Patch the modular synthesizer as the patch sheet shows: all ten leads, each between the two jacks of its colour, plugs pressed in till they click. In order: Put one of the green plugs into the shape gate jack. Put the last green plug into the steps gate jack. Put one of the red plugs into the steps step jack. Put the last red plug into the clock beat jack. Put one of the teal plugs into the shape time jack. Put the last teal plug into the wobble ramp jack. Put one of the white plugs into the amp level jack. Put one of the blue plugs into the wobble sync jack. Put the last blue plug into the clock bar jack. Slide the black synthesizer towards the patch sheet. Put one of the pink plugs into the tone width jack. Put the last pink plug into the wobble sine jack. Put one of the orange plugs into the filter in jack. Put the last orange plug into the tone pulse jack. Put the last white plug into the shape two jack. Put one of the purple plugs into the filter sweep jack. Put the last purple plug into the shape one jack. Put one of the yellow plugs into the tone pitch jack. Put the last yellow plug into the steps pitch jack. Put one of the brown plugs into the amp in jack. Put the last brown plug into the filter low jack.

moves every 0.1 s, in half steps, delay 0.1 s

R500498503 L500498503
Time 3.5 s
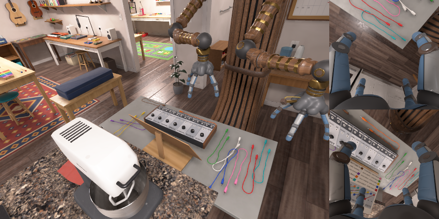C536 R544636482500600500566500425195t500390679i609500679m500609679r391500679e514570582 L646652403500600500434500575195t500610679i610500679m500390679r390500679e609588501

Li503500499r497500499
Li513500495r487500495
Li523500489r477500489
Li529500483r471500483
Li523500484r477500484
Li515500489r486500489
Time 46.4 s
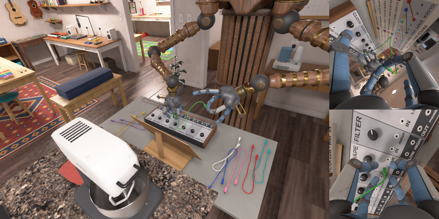C536 R498698501498600502589501545052t500464679i536500679m500536679r464500679e469610598 L545646442419557516481500402004t500512663i617500677m500488663r384500676e703585415

R503426501
R501398497500510496500
R502386495499526489500
R506384486498540483500
R509384473499546480500
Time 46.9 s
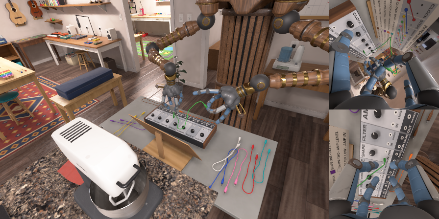C536 R499671499505600500596495529052t500464679i536500679m500536679r464500679e466603599 L545646442419557516481500402004t500512663i617500677m500488663r384500676e703585415

R513386462500548478500
R517392454502550477500e490482453
R520396446505550475500e489476441
R523398439507548474500e490476431
R525402434508548476500e493476428
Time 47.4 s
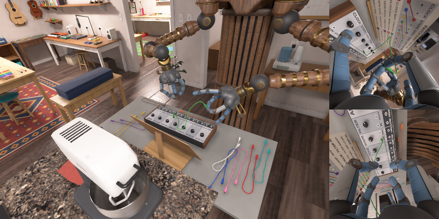C536 R504642486525597496595475483052t500464679i536500679m500536679r464500679e463598587 L545646442419557516481500402004t500512663i617500677m500488663r384500676e703585415

R526404431510548475500e495472427
R528408426512548474500e498470423
R530416420512548474500e501470421
R533424414514546473500e506470417
R535432409518544473500
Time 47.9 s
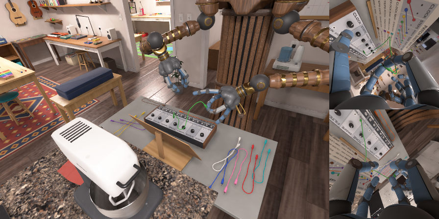C536 R512618464544589492570460440052t500464679i536500679m500536679r464500679e463589567 L545646442419557516481500402004t500512663i617500677m500488663r384500676e703585415

R541452411516542474500
R549480422515536477500
R545504446512526483500e518510455
R532518475
R526532494499504498500
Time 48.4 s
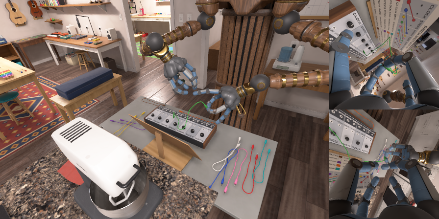C536 R523613446556582490544460419052t500464679i536500679m500536679r464500679e467588551 L545646442419557516481500402004t500512663i617500677m500488663r384500676e703585415

R531548500
R543560497
R550572493e518542491
R552574492e520540490
R550568493e520538490
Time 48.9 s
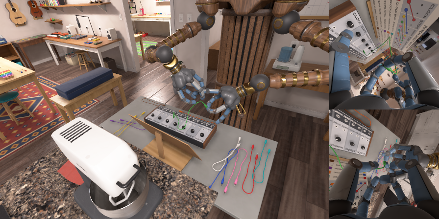C536 R535631444556582489543460419052t500464679i536500679m500536679r464500679e471599550 L545646442419557516481500402004t500512663i617500677m500488663r384500676e703585415

R540554496e518532491
R528538497e513522491
R515522499
R505508502
hold
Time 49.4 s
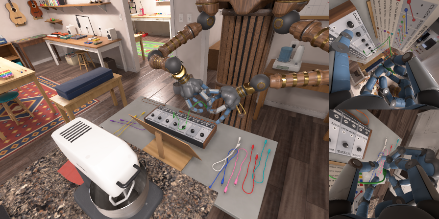C536 R542640443556582489543460419052t500464679i536500679m500536679r464500679e474605549 L545646442419557516481500402004t500512663i617500677m500488663r384500676e703585415

hold
hold
hold
R500498504
L500498504
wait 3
Rt500505500i495500500m500495500r505500500
hold
Rt500505500i495500500m500495500r505500500
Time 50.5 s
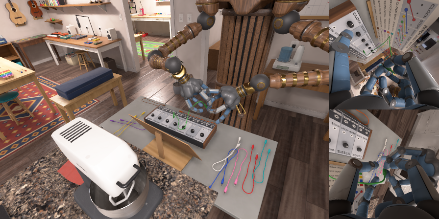C536 R542640443556582489543460419048t500467679i534500679m500534679r466500679e474605549 L545646442419557516481500402004t500512663i617500677m500488663r384500676e703585415

Rt500505500i495500500m500494500r505500500
Rt500505500i495500500m500495500r505500500
Rt500505500i495500500m500494500r505500500
Rt500505500i494500500m500494500r506500500
Rt500505500i494500500m500494500r506500500
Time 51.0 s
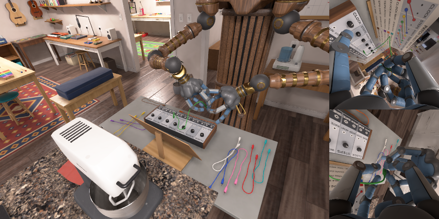C536 R542640443556582489543460419033t500474679i528500679m500527679r473500679e474605549 L545646442419557516481500402004t500512663i617500677m500488663r384500676e703585415

Rt500505500i494500500m500494500r506500500
Rt500505499i493500499m500493499r506500499
Rt500505500i493500499m500493499r506500500
Rt500505500i493500499m500493499r506500500
Rt500504500i494500500m500494500r505500500
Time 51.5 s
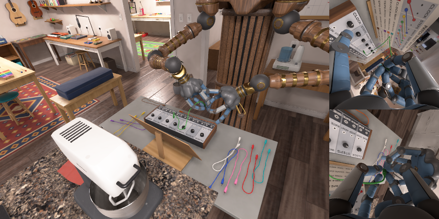C536 R542640443556582489543460419017t500482679i519500679m500518679r482500679e474605549 L545646442419557516481500402004t500512663i617500677m500488663r384500676e703585415

Rt500505500i494500500m500494500r506500500
Rt500505500i494500500m500499500r506500500
Rt500505500i493500499m500500499r506500499
Rt500507496i487500493m500486493r512500493
Rt500521485i467500475m500464475r533499475
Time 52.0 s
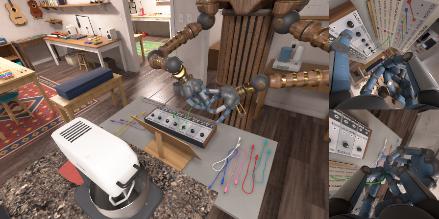C536 R542640443556582489543460419007t500488679i514500680m500514679r487501680e474604549 L545646442419557516481500402004t500512663i617500677m500488663r384500676e703585415

Rt500533472i452500454m500449455r548499454
Rt500536469i449500449m500448449r551500449
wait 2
Rt500534471 Lt500505501i493500502m500500496r507500502
Lt500510507m500482509
Lt500513508m501480511
Lt500509506m501480511
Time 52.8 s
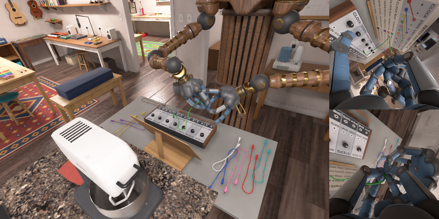C536 R542640443556582489543460419004t500489677i512500679m500513679r489500678e474605549 L545646442419557516481500402016t500518666i611500678m500482666r389500678e703585415

Lt500500502m500494506
Lt500495500m500503503
Lm500506502
Lt500498501m500504502
Lt500502504m500500503
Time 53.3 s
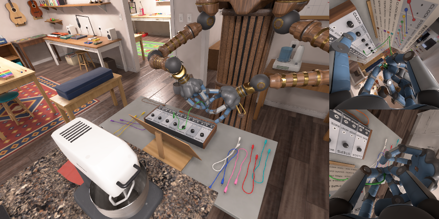C536 R542640443556582489543460419004t500489677i512500679m500513679r489500678e474605549 L545646442419557516481500402026t500519670i610500679m500473676r390500678e703585415

Lt500505506
Lt500507507
hold
R497498504 L504498503t500502499i529500485m500501490r470500484
R479498506 L526496498t500504487i535500480m500494487r464500479
R459498511 L552492492t500506485i530500481m500494487r473500484
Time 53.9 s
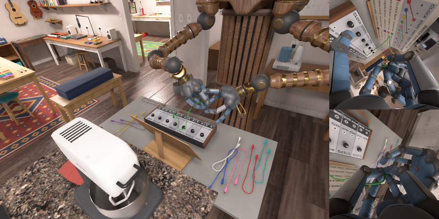C536 R540640443556582489543460419004t500489677i512500679m500513679r489500678e473605550 L548646442419557516481500402033t500526674i632500669m500474670r368500668e706584416

R443498515 L574488488t500506489i512500490m500494492r486500490
R436500516e488492521 L583490488501500497500i505500496m500498497
R449504510497496504500t500534472i450502450 L562502489504498494500t500498497i505500496
R461510502493488508500 L538516490507494488500t500500499i505500496
R454524496490478516500 L539536483515486477500i503500497
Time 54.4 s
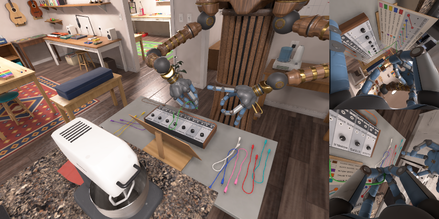C536 R526641446555583489547458422004t500489677i512500679m500513679r489500678e471603555 L565646438422560515484503401042t500530662i645500658m500468663r355500658e719569419

R445538501487472522500 L553550476520478468500
R473548531484466526500 L566558472522474463500i501500499r499500499e496466496
R507554564486460529500e489504537 L574562470522470458500i504500497e490468494
R534550581486458529500e491506540 L576564469519464457500e487480491
R548542583489458528500e493504535 L574566470517462458500i502500498e481488489
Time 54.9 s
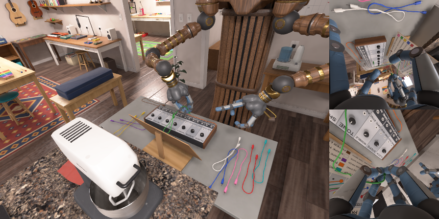C536 R521655456536593492579465450004t500489677i512500679m500513679r489500678e469603562 L584663429443581511516524404044t500531663i645500658m500468663r355500659e719562419

R553540581492458529500e495502522 L573568468515462459500r498500498e476492487
R556542577494456528500e495498513 L573570466513460458500
R555544575497454526500e497498504 L571570467508458458500
R554548574499454525500e498494492 L571572467506458459500
R550560569501456524500e502494481 L569574468503458461500
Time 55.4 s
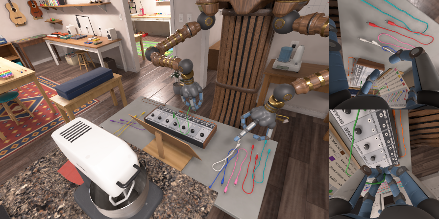C536 R535668477513599497599486490004t500489677i512500679m500513679r489500678e468603566 L606683419474596505560520423044t500531663i646500657m500468663r356500659e714562417

R542570557503458523500 L564576472499458462500
R527578536502468517500r550501449 L550580480497462466500
R511580517502482508500 L533578486496470473500
R502562508502492504500 L514562493496482484500
R500536504 L503540501e472528494
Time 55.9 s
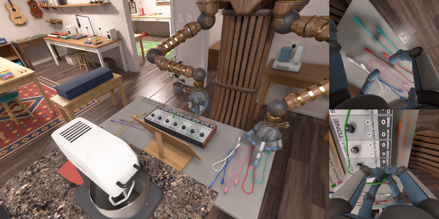C536 R541688486500600500599500515004t500489677i512500679m500513679r489501678e471607562 L619704413499600501584501445044t500531663i646500657m500468663r356500659e704573414

R499514503 L498518505
R502502504
hold
hold
hold
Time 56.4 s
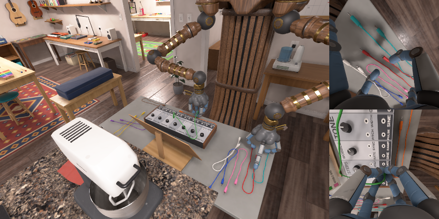C536 R541690486500600500599500515004t500489677i512500679m500513679r489501678e471608562 L619707413500600500584500445044t500531663i646500657m500468663r356500659e703574413

hold
hold
L500498500
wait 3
R498512501498500501500
R496524502496500502500
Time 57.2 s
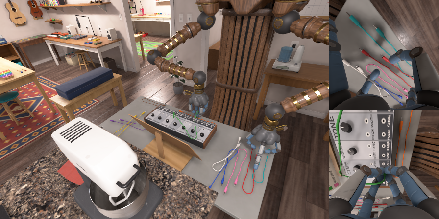C536 R541690486500600500599500515004t500489677i512500679m500513679r489501678e471608562 L619706413500600500584500445044t500531663i646500657m500468663r356500659e703574413

R495524503
R496520504
R498512501t500533473m500448450
R502506499
R503504501
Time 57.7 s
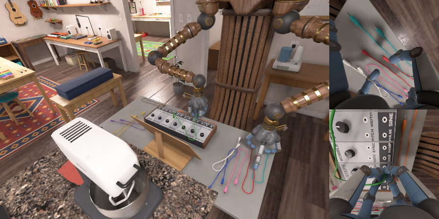C536 R540696485499600499599501515004t500489677i512500679m500513679r489501678e472610563 L619706413500600500584500445044t500531663i646500657m500468663r356500659e703574413

R504504503
R502504504
R499506503
R499506503
R499504503
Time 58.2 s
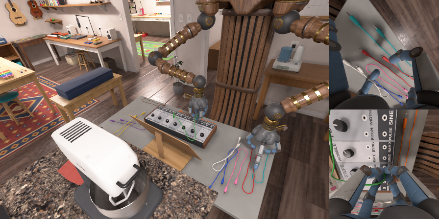C536 R541697485499600499599501515004t500489677i512500679m500513679r489501678e472611563 L619706413500600500584500445044t500531663i646500657m500468663r356500659e703574413

L499498503
hold
hold
R499508503
R499512503
R498514501
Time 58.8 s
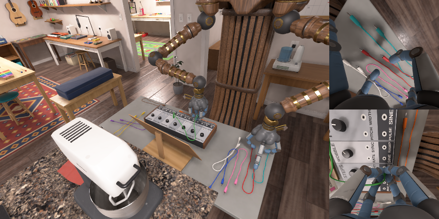C536 R541699486499600499599501515004t500489677i512500678m500513679r489501678e473611563 L619706413500600500584500445044t500531663i646500657m500468663r356500659e703574413

R498514501
R499516503
R499518503
R499518503t500534471i450500451r549499451
hold
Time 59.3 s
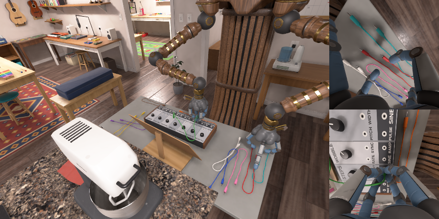C536 R541700485499600499599501515004t500489677i512500678m500513679r489500678e473612563 L619707413500600500584500445044t500531663i646500657m500468663r356500659e703574413

R499506503
R499502503
R499500503
hold
R499500503498500501500
hold
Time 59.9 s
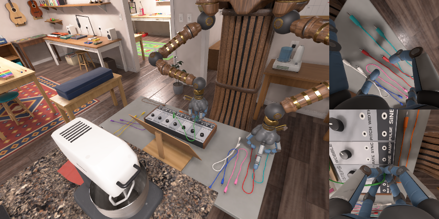C536 R541700485499600499599501515004t500489677i512500678m500513679r489500678e473612563 L619706413500600500584500445044t500531663i646500657m500468663r356500659e703574413

L499502503t500497500m500503500r498500498
L497518504t500491500m500509500
L496536506t500488500m500512500
L498544505t500498499m500504498r498500498
L497542504t500490493i495500504m500517489r501500500
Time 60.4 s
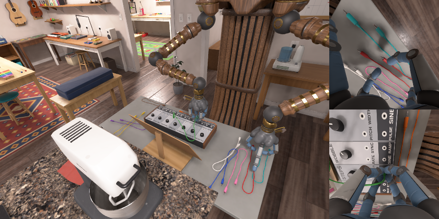C536 R541700486499600498599501515004t500489677i512500678m500513679r489500678e473612563 L618713414500600500584500445025t500522663i646500657m500478663r357500660e701580413

L499526503t500497500i499500500m500504500r497500497
L500512504t500492496i497500502m500511494r498500498
L499508503t500503504i503500498m500495505r494500495
L499514503t500499500i502500499m500502500
L499512503t500493496i496500503m500511493r499500499
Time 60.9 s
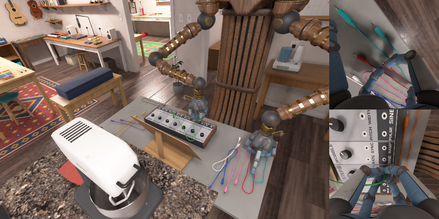C536 R541700486499600498599501515004t500489677i512500678m500513679r489500678e473612563 L618719414500600500584500445015t500518661i646500658m500484660r357500660e700584414

L499506503t500499500i499500500m500501500r498500498
Lt500502503i502500498m500495504r498500498
L501500502
L501500502499500498500m500491507
Lm500492507
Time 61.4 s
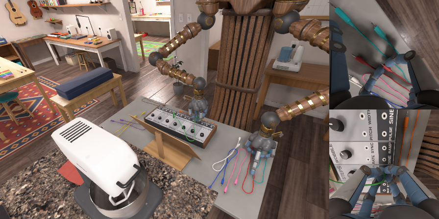C536 R541700486499600498599501515004t500489677i512500678m500513679r489500678e473612563 L618720414500600500584500445015t500518663i643500660m500483662r354500658e700585414

Li504500496m500498502
Lm500500499
Lt500501500
Lt500499500i503500497m500503499
Lt500495500i503500497m500505500
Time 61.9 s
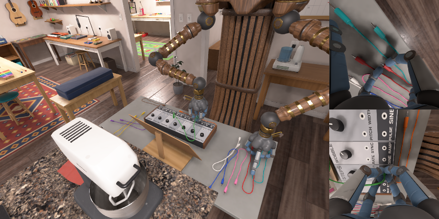C536 R541700486499600498599501515004t500489677i512500678m500513679r489500678e473612563 L618720414500600500584500445017t500518663i643500660m500481663r354500657e699585414

hold
Lt500495500m500505500
Lt500495500m500505500
Lt500498500m500505500
Lt500499499m500503498r501500501
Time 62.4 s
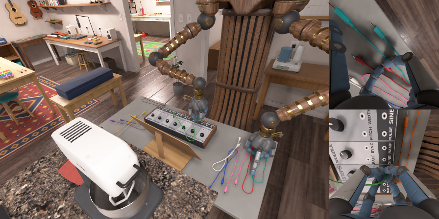C536 R541700486499600498599501515004t500489677i512500678m500513679r489500678e473612563 L618720414500600500584500445005t500512664i642500661m500487664r354500657e699585414

Lt500498497i501500499m500505495r505500504
Li498500501r507500506
Lt500495497i497500502m500506496r508500506
Li498500502r508500506
Rr550500450 Lt500495497i499500501m500507496r508500506
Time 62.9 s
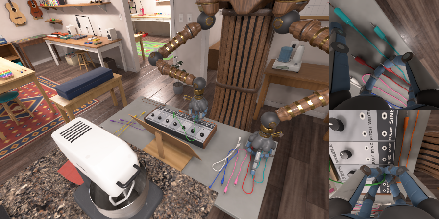C536 R541700486499600498599501515004t500489677i512500678m500513679r489500678e473612563 L618720414500600500584500445005t500512663i635500667m500487663r361500663e699585414

Lt500495497i499500501m500508495r508500506
Lt500494496i497500502m500509494r508500506
Rt500530476i455501459m500454459r545500459 Lm500510493
Rt500514491i478500486m500478486r522500486 L501494502t500493495i500500499r508500505
Rt500499500i500500501m500499500r500500501 L501486502i502500499m500511492r505500503
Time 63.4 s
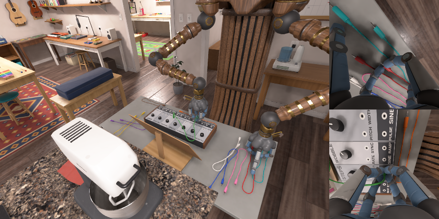C536 R541700486499600498599501515005t500489677i513500679m500513679r489500679e473612563 L618719414500600499584500445004t500511663i633500668m500487663r366500667e700584414

R498500501t500499500i501500500m500501500r499500500 L499474503t500492494i501500499m500512491e496476493
R498500501t500499499i501500499m500502499r499500499 L499460503501502502500i499500501m500513490r499500499
R499498503t500499499i501500499m500502499r499500499 L497454504499506507500t500491493i499500500m500514490r498500499
R501494502t500496499i504500499m500504499r496500499 L497456504496512515500m500514489
R501486502t500488500i511500499m500510499r488500499 L497460504494516519500t500490492m500515488
